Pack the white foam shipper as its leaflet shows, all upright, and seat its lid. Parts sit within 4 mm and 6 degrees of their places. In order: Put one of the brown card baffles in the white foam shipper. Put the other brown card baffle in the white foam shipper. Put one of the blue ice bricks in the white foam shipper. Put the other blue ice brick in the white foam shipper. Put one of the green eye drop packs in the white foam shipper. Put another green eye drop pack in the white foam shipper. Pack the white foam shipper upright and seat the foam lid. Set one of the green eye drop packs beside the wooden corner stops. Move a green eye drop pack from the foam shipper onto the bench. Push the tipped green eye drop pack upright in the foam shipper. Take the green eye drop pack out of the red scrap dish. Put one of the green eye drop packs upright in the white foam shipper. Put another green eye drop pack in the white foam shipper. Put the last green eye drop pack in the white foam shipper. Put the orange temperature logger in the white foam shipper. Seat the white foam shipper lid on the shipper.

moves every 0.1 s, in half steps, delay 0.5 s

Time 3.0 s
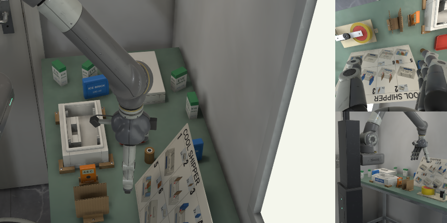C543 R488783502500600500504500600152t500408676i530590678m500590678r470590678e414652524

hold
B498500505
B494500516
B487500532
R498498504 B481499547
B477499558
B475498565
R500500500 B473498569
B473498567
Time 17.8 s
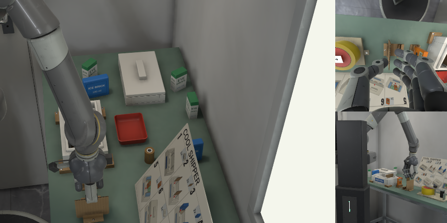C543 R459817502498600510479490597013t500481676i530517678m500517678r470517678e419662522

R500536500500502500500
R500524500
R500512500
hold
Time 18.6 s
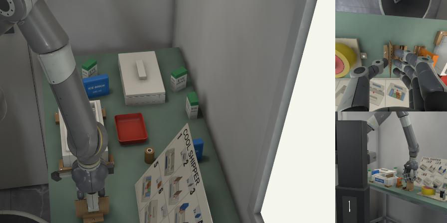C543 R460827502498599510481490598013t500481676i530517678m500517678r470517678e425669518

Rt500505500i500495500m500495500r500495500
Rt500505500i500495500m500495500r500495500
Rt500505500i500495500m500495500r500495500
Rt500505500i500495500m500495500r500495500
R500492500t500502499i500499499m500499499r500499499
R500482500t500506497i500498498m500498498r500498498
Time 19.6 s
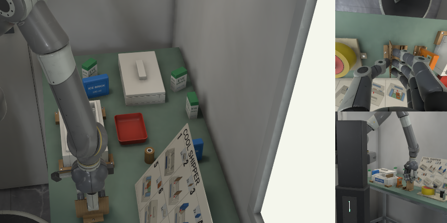C543 R460827502498600510480490598000t500487676i530510679m500510679r470510679e426669518

R490416547
R484440575
R482466596
R478486605
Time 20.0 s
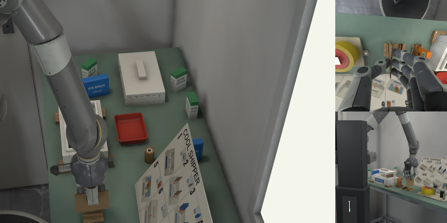C543 R460818502499600510480490598000t500488675i530510678m500510678r470510678e420663521

R476496606
R477500604
R478500605
R478500605
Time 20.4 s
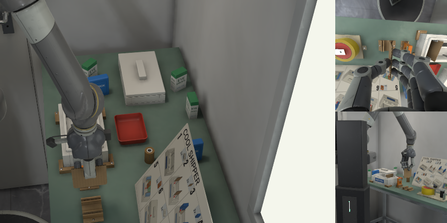C543 R457800512499600509480491598000t500488675i530510678m500510678r470510678e405652532

R476500606
R476500606
R478500605
R478500605
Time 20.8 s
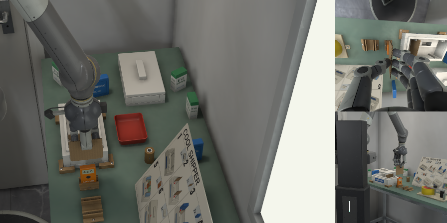C543 R453799535498600509480491598000t500488675i530510678m500510678r470510678e398649541

R476500606
R476502606
R479510600
R483522588
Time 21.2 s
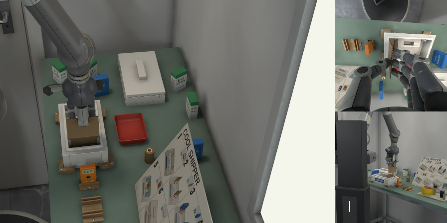C543 R448799558498600509481491598000t500488675i530510678m500510678r470510678e394647548

R488530563
R493530533
R498522511
hold
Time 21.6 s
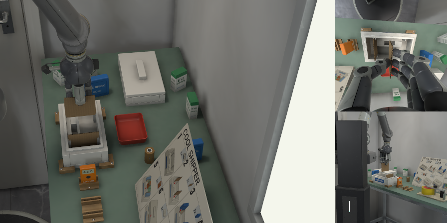C543 R443799582498600509481491598000t500488675i530510678m500510678r470510678e394648555

hold
hold
hold
R500508500
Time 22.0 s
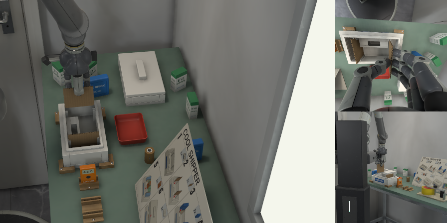C543 R440805596498600509480491598000t500488675i530510678m500510678r470510678e399651562

R499516498
R501522497
R502524499
R500524500
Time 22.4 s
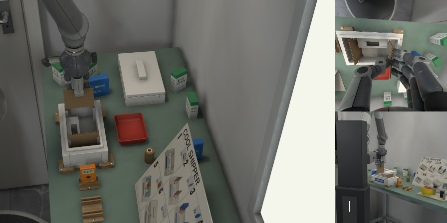C543 R440806596498600510480490598000t500488675i530510678m500510678r470510678e400651563

R500526500
R500532500
R500538500
R500540500
